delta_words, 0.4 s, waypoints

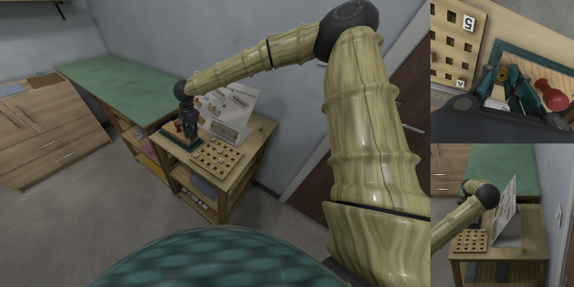R -124 492 549, 0 100 0, -83 0 56, 21. Head -5 46. Camera 566, 0 71 70, 100 0 0

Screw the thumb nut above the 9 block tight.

R near 1 cw 51 close 10
